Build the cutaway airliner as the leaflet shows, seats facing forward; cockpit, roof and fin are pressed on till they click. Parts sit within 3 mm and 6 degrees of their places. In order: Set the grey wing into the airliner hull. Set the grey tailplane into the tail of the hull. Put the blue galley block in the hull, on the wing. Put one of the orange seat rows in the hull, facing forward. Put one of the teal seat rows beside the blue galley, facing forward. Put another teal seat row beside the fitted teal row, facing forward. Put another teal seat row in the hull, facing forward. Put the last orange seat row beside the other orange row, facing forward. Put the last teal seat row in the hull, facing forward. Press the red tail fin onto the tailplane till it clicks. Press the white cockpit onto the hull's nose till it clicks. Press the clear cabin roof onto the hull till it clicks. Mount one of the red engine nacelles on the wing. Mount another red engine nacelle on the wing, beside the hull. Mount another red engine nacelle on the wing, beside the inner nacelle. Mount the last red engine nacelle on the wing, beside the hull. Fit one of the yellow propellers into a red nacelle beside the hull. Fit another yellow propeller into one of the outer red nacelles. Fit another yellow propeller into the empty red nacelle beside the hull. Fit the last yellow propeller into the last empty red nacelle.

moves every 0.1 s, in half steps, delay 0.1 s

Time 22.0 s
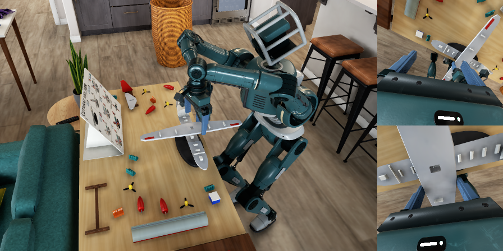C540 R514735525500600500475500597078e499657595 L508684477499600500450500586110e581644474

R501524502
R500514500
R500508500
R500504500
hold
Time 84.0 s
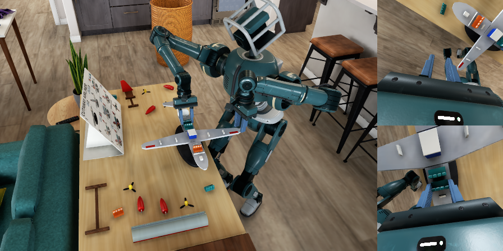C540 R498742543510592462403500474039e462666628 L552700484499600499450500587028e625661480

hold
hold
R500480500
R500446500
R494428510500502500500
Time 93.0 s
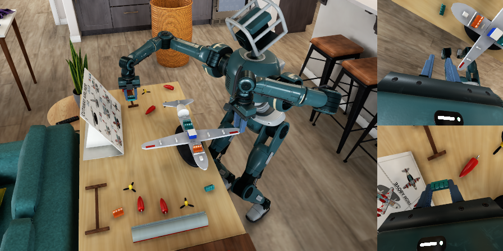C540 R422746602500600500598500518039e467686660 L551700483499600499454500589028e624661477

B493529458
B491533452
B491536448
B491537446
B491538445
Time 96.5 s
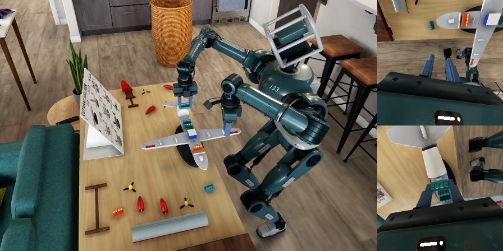C540 R496730557500600500598500522039e523668629 L538700478498600500500500600028e599661438

R505546470500496500500
R504532489
R501518497
R498510501
R498504501
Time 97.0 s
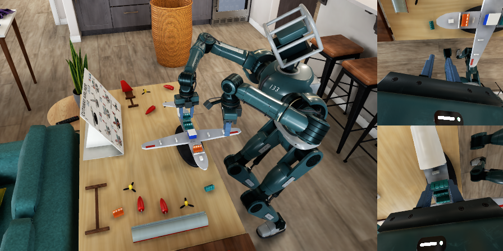C540 R497739552500600500597500525039e520672622 L538699478498600500500500600028e599661438

R500502500
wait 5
R499500498500498500500
R496502497
R496504496
R496506497
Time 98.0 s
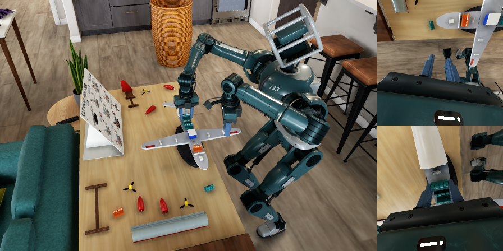C540 R496740551500600500597500526039e520673621 L538700478498600500500500600028e599661438

R500506500
R500506500
R500506500
R500506500
R500506500
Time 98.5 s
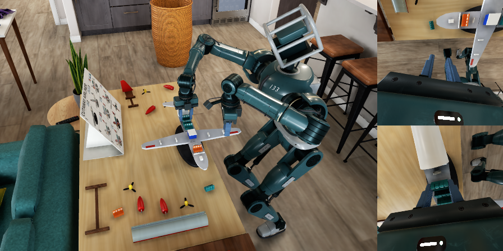C540 R496742551500600500597500526039e520674621 L538700478498600500500500600028e599661438

R500508500
R500508500
R500506500
R500504500
hold
hold
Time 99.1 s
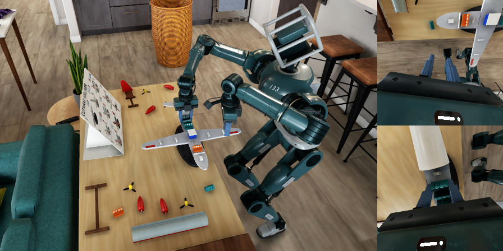C540 R496743551500600500597500526039e520674621 L538699478498600500500500600028e599661438

R500502500500500500511
hold
hold
hold
R500482500
R500446500
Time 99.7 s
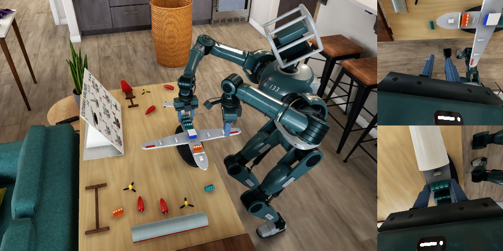C540 R496744551500600500597500526050e520675621 L538700478498600500500500600028e599661438

R493430508
R480442523500504500500
R464466543500508500500
R447482563499512498500
R435490575500514500504
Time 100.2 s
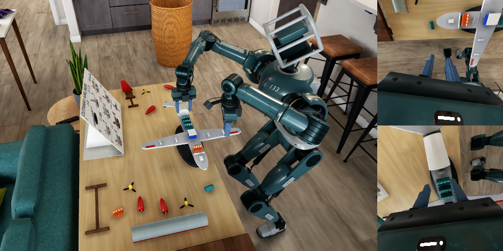C540 R492731555500600500597500523050e522670624 L538700478498600500500500600028e599661438

R432496579500516500500
R432500579500516500500
R434504578500516500500
R432506579500514500500
R432506579501514502500
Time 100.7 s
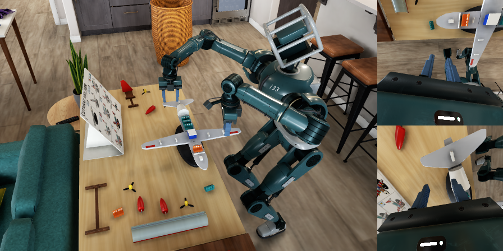C540 R475730576500600499600500510054e523673634 L538700478498600500500500600028e599661438

R439506574501514502500
R447508563500512500500e499506503
R458506550500510500500
R470504533501506502500
R481502521501504502500
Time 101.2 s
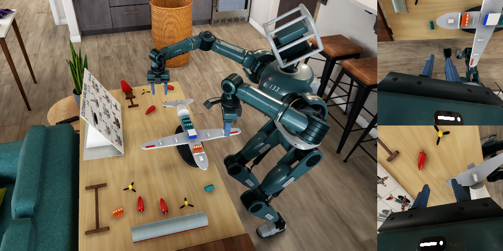C540 R461732593500600499600500498054e522676636 L538699478498600500500500600028e599661438

hold
hold
hold
hold
R500500500
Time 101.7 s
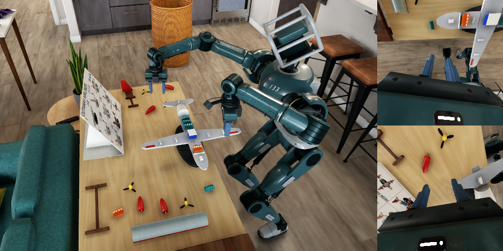C540 R458732596499600500600501497054e522677636 L538700478498600500500500600028e599661438

B502503504
B505509512
B508516521
B511523528
B514528534
B516532540
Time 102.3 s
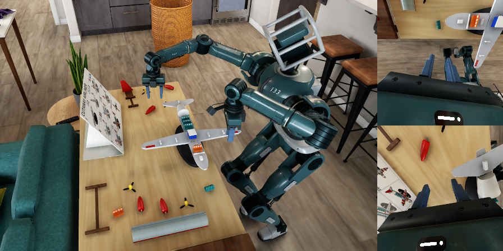C540 R456732585499600500600501501054e517677625 L540700470498600500496500600028e604661431

B517535545
B517537547
B517537547
B517536546
B517534543
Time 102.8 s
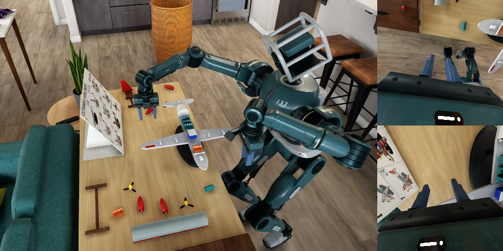C540 R451732535500600500598501517054e505677588 L553700437498600500479500598028e622661410

B515531539
B513526533
B510520526
B507514518
B504507510
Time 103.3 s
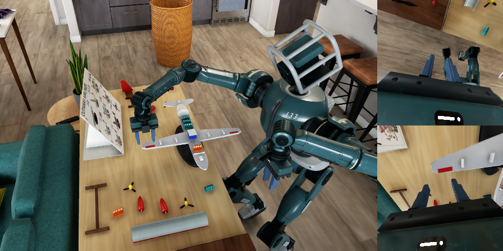C540 R454732497499600500595501530054e500677556 L568700412498600500466500594028e639661395

B506503507
B517503512
B533506523
B546510534
B553512539
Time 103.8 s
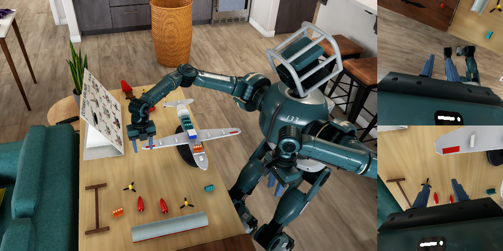C540 R451732483499600499594501535054e494677544 L569699404498600499462500592028e641661390

B552512538
B544510532
B530506522
B513503510
hold
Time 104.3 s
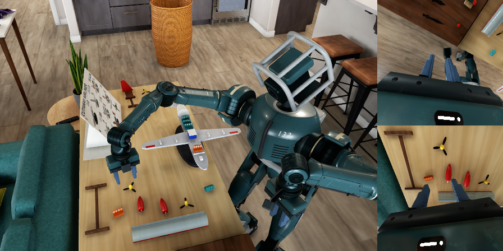C540 R440732443500600500589500546054e476677510 L567700379499600500451500587028e641661375

hold
hold
hold
hold
hold
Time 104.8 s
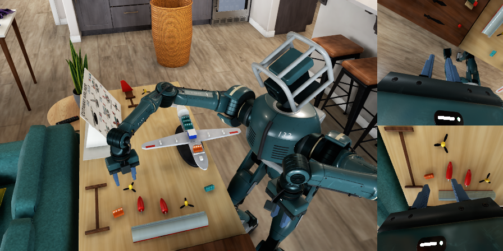C540 R440732443500600500589501546054e476677509 L567700380499600499451500587028e641661375

R495514494
R489532488
R481552480
R476566474
R471576470
R470578468
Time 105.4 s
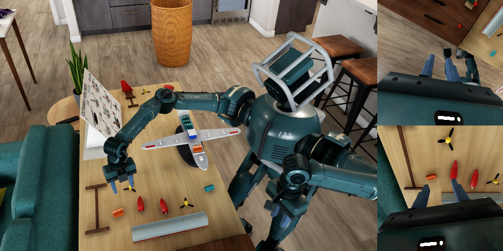C540 R437741439500600500589500546054e476682503 L567699380499600499451500587028e641661375

R474570471
R478558475
R485540483
R490526489
R495512494
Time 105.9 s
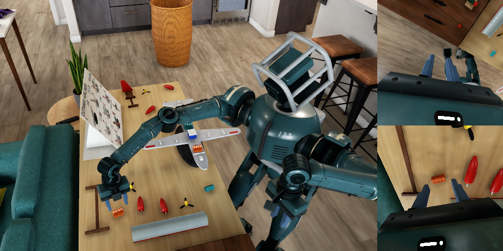C540 R431758433500600500589500546054e480694489 L567700379499600499451500587028e641661375

R496506497
hold
hold
R500500500
R500500500
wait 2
R500510500
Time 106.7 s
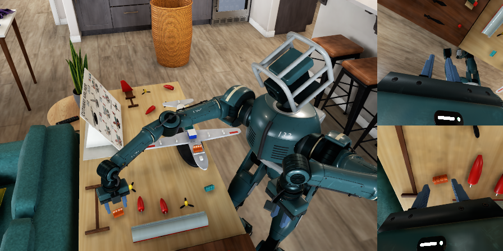C540 R430760432499600500589501546054e481696487 L567700379499600499451500587028e641661375

R501522502
R503538501
R500542500
R500534500
R499516498
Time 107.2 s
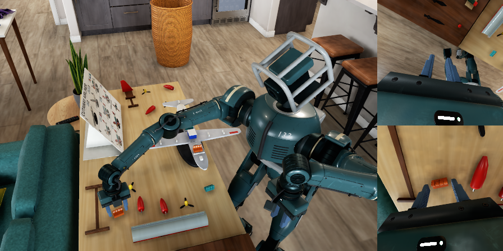C540 R430766432499600500589501546054e481699486 L567700380499600499451500587028e641661375

hold
hold
hold
R500500500500500500474
hold
